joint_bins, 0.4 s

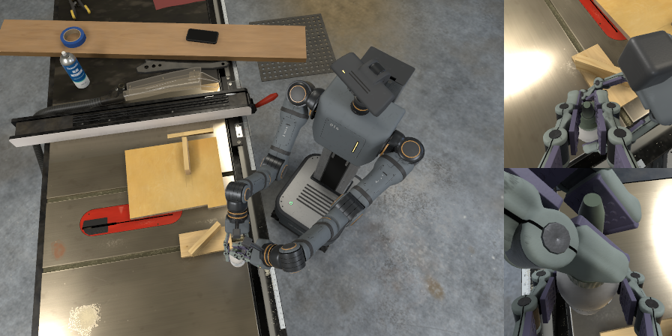R joints 49 -9 90 15 -96 -22, 687 -69 162, 60 42 -68, 57 -82 0, 51. L joints 80 -13 45 38 -97 -47, 687 -67 248, 20 -70 -69, -96 -28 0, 13. Torso joints 616. Camera 885 128 1460, -34 -24 -91, -58 81 0

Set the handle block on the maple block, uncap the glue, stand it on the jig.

128 128 128 128 128 128 108 130 128 128 129 127 129 1 128
